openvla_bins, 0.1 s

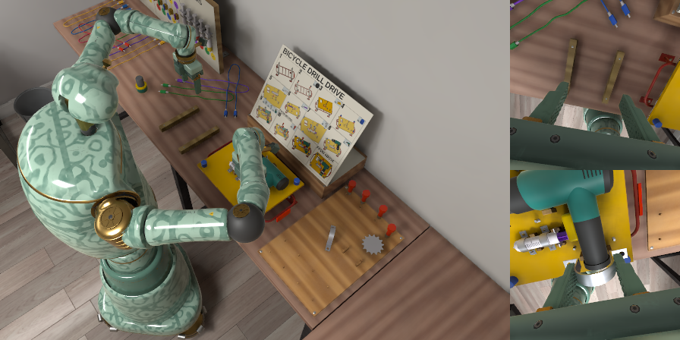R -17 39 1395, 0 57 82, 63 64 -44, 51. L -227 -307 1567, 1 56 83, 64 64 -44, 72. Base. Camera 1349, 0 -56 -83

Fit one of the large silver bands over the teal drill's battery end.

128 128 128 128 128 128 97 128 128 128 128 128 128 166 128 128 128
